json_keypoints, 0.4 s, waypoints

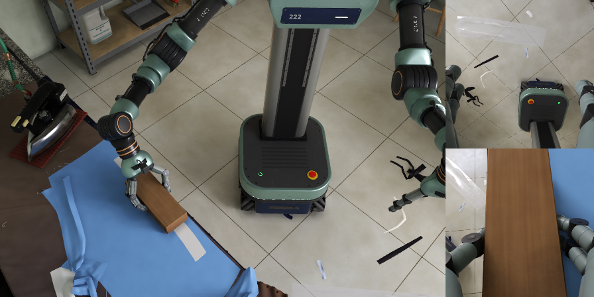R 589 -475 27, 44 40 -81, 67 -74 0, 68, tips 0 -40 145, 12 44 146, -12 44 146. L 656 237 109, 0 0 -100, 0 -100 0, 126, tips 0 75 145, 12 -74 147, -12 -74 147. Camera 1177 -269 1044, -60 -1 -80, -2 100 0
{"right": {"points": [536.3, -523.0, 123.6, 559.2, -442.6, 27.0, 618.2, -507.3, 26.9], "thumb": [0.0, -40.5, 145.2], "index": [11.5, 44.1, 146.4], "middle": [-11.5, 44.3, 146.4]}, "left": {"points": [656.4, 237.1, 229.1, 656.2, 164.2, 108.9, 656.1, 310.3, 109.2], "thumb": [0.0, 75.2, 145.4], "index": [11.5, -74.1, 146.5], "middle": [-11.5, -74.1, 146.5]}}

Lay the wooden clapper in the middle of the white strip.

{"right": {"points": [536.1, -523.2, 122.5, 557.7, -441.7, 25.8, 618.9, -508.9, 25.5], "thumb": [0.0, -42.9, 145.1], "index": [11.5, 46.5, 146.5], "middle": [-11.5, 46.7, 146.5]}, "left": {"points": [657.1, 237.0, 228.9, 657.1, 164.1, 108.8, 657.0, 310.2, 109.0]}}
